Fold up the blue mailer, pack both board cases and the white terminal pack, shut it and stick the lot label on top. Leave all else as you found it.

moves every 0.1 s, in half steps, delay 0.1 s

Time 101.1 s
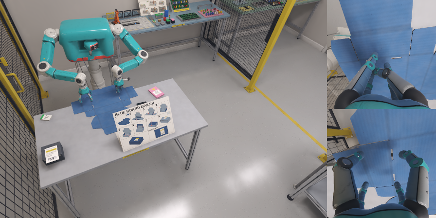C547 R355819569500600500588500452099t500444624i556500623m500556623r444500623e285758586 L421816596500600500590500456000t500479611i520500631m500476630r482500631e467765652

Lt500505504i504500500m500498500r494500501
Lt500528516i525500500m500484501r472500501
Lt500556521i554500492m500465498r444500493
Lt500578512i566500483m500455493r436500484
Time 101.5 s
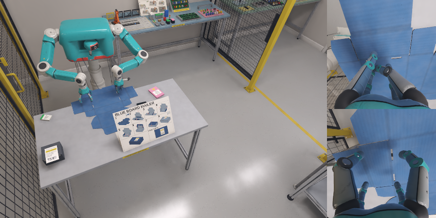C547 R355819569500600500588500452099t500444624i556500623m500556623r444500623e285758586 L421816596500600500590500456010t500493621i528500632m500469631r470500632e467765652

Lt500571499i558500478m500462492r447500479
Li534500482
Lt500521493
Lm500497498r491500493
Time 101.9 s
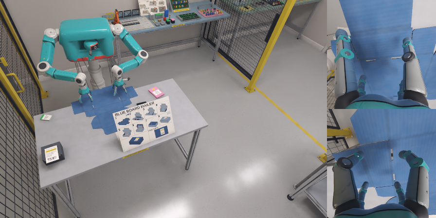C547 R355819569500600500588500452099t500444624i556500623m500556623r444500623e285758586 L421816596500600500590500456126t500570626i590500614m500428624r414500617e467765652

Lt500501498i504500497
R499492503 L501492502t500500499i503500497e503490501
R499480503e500494504 L501478502t500499499i503500497e504476500
R499464503e500488509 L498462501i503500497e502462499
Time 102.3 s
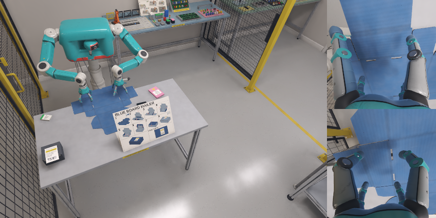C547 R355818569500600500588500452099t500444624i556500623m500556623r444500623e285758586 L421815596500600500590500456126t500573623i593500611m500427623r409500613e468764652

R499450503e501480511 L498450501r497500497e502454499
R501444502e502472508 L498444501e502450499
R499450503e502472508 L501450502e503454501
R501452502e501472506 L501452502r497500498e503454501
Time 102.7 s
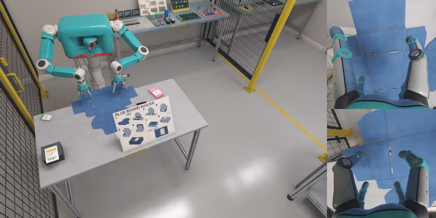C547 R355808570500600500588500452099t500444624i556500623m500556623r444500623e285754587 L421805596500600500590500456126t500573623i593500612m500427623r409500613e468755651

R499458503e501474506 L501458502e501460502
R499462503e502476508 L499460503e500462500
R498466501e503478510 L499468503r496500496e499464503
R500478500e504486511 L498478501e499470503
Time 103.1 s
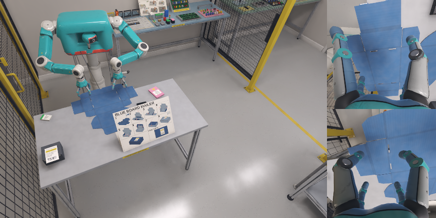C547 R355799570500600500588500452099t500444624i556500623m500556623r444500623e285748589 L421796596500600500590500456126t500573623i593500612m500427623r407500611e468746651

R501492502e503498510
L499498503
hold
hold
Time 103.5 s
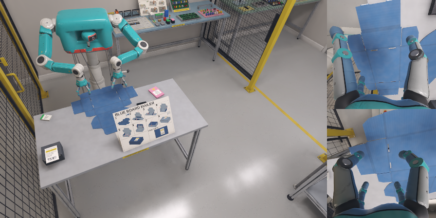C547 R355798569500600500588500452099t500444624i556500623m500556623r444500623e286746591 L421795596500600500590500456126t500573623i593500612m500427623r404500608e468742652

hold
B502500506
B505500520
B510501539
L504498503 B513502552
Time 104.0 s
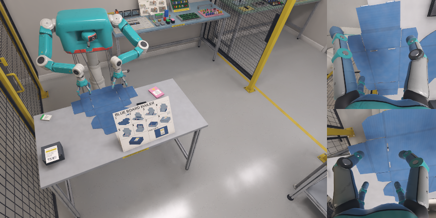C547 R357798569500600500589500454099t500444624i556500623m500556623r444500623e288746588 L423795597500600500591500458126t500573623i593500612m500427623r404500608e469742653

R504498500 B513503552
B511505541
L497496502 B508507521
R495496503
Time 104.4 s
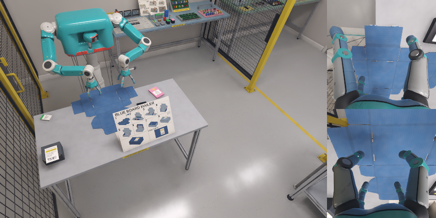C547 R377798567500600500595500468099t500444624i556500623m500556623r444500623e305746575 L437795604500600500596500473126t500573623i593500612m500427623r404500608e473742668

L496496500
L497496502
hold
R498498501
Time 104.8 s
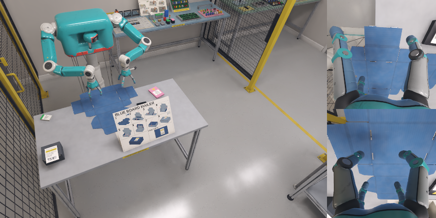C547 R377798566500600500595500468099t500444624i556500623m500556623r444500623e305746574 L437795604500600500596500473126t500573623i593500612m500427623r404500608e473742667

hold
hold
hold
R512530498 L468514525498500501500t500496500m500504500 B500500500
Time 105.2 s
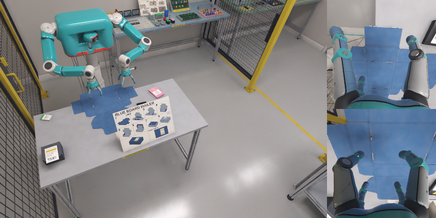C547 R377798566500600500595500468099t500444624i556500623m500556623r444500623e305746574 L437795604500600500596500473126t500573623i593500612m500427623r404500608e473742667

R526564492 L439532546497500502500t500487500m500513500
R531578494 L426540556496500500500m500513500
R531576494 L426538556494500501500t500489500m500512500
R528574493 L426536556t500493500m500512500
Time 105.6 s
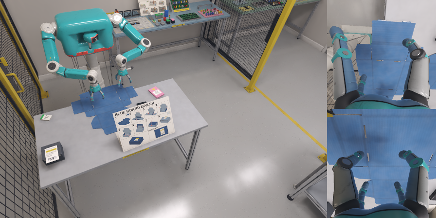C547 R381809565499600501595501468099t500444624i556500623m500556623r444500623e310749578 L427801611500600498596500473111t500562623i593500612m500437623r404500608e471748670

R524570493 L426538556497500502500t500495500m500512500
R514560497 L427538555495500503500t500495500m500512500
R504548500497500499500 L426538556495500503500t500495500m500512498
R500534500 L425538554496502500500t500493500m500512495
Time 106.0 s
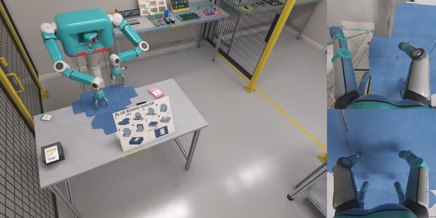C547 R386825563499600501595501468099t500444624i556500623m500556623r444500623e320752584 L411809623498600494596500473091t500555623i593500611m500450623r404500608e466757674

R500524500 L424536552496502500500t500492500m500512492
R498520501 L421536547492502502500t500492500m500513490
Ri499500501 L419536539491504505500t500492498m500505495
L416532534491506505500t500491495m500504495
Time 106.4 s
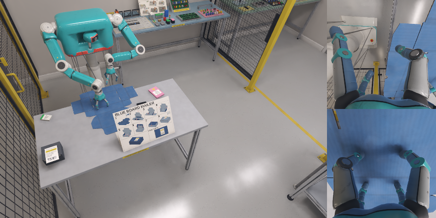C547 R386828563501600500595500469099t500444623i557500622m500556623r444500623e322753586 L395818634498599490596499472067t500546623i593500611m500466616r404500608e458767677

R498520501498502501500 L418534530490506503500t500490492m500502498e447536504
L430548523489504504500t500489490m500499500e453532510
Ri498500501 L447566512487502505500t500488496i502500498m500509496r501500502e461528517
Rt500500499 L469582499489502504500t500502501i503500497m500501500r500500501e481508495
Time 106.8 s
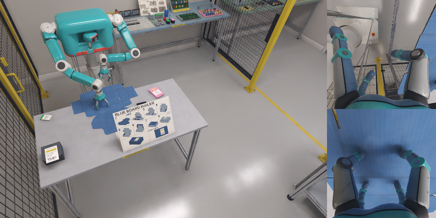C547 R386828563501600500595500469099t500444623i557500623m500556623r444500623e321753586 L377827640494598483595500469051t500534616i593500611m500469612r404500608e447775679

L488586486489502504500t500501499e499480450
L496560464489500504500t500501497m500497501e501472437
Ri498500502 L495526446489500504500t500494496i503500497m500505497e493480451
Rt500500501i497500502m500501500 L490508441490500506500t500489496i501500499m500516491r502500502e488486463
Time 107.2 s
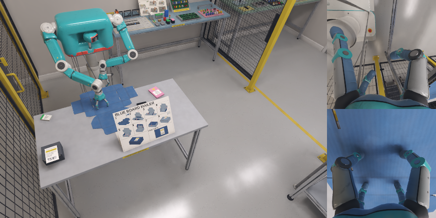C547 R386828563501600500595499469099t500444622i557500622m500556623r444500623e321753586 L372843637492596474595499468047t500532613i593500612m500471611r405500609e444773672

L491506443491500505500t500500499i503500497m500499500r498500498e486488467
L496502464494500501500e490492478
Ri497500502r501500500 Li503500497
hold
